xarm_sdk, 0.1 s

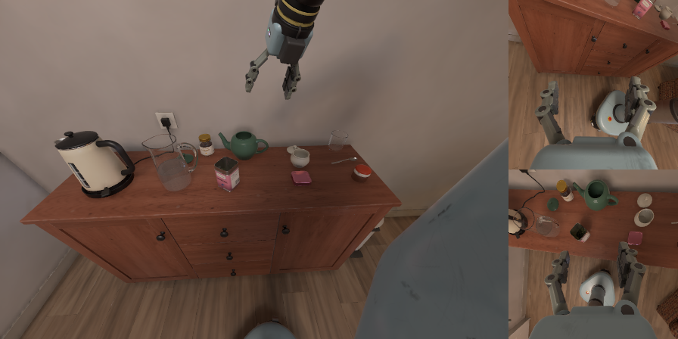R 391 -408 1204, 46 -20 -86, -59 -80 -13, 79. L 461 335 921, 33 -76 -56, -76 -57 33, 104. Camera 127 -62 1326, 50 -56 -65, -75 -67 0
right.set_servo_cartesian([391.0, -407.6, 1204.3, -171.3, -29.2, -40.5])
right.set_gripper_position(642)
left.set_servo_cartesian([461.3, 335.3, 921.2, 149.4, -49.4, -29.0])
left.set_gripper_position(850)

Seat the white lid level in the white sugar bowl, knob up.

right.set_servo_cartesian([429.0, -442.3, 1214.9, -167.7, -33.5, -43.9])
right.set_gripper_position(357)
left.set_servo_cartesian([461.5, 334.8, 921.4, 149.5, -49.4, -29.0])
